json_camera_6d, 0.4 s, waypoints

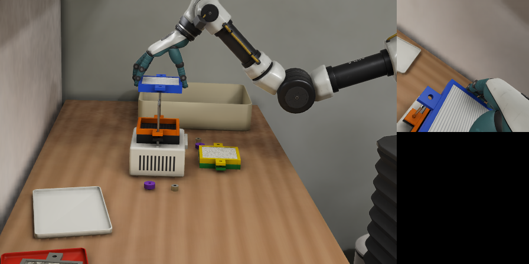R -96 -126 1701, -5 96 26, -100 -3 -7, 96, tips 15 -14 122, 21 109 122, 4 108 124, -13 108 121, -27 100 105. Base. Camera 623, 5 -95 -30
{"arm": {"position": [-0.096, -0.126, 1.701], "rotation": [0.056, 0.262, -0.963, -0.997, -0.032, -0.067], "gripper": 0.096, "thumb": [0.015, -0.014, 0.122], "index": [0.021, 0.109, 0.122], "middle": [0.004, 0.108, 0.124], "ring": [-0.013, 0.108, 0.121], "little": [-0.027, 0.100, 0.105]}, "base": [0.000, 0.000, 0.000]}

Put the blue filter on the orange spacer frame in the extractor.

{"arm": {"position": [-0.100, -0.122, 1.702], "rotation": [0.053, 0.274, -0.960, -0.997, -0.043, -0.067], "gripper": 0.092, "thumb": [0.014, 0.020, 0.126], "index": [0.021, 0.088, 0.127], "middle": [0.004, 0.097, 0.124], "ring": [-0.012, 0.100, 0.123], "little": [-0.028, 0.103, 0.103]}, "base": [0.000, 0.000, 0.000]}
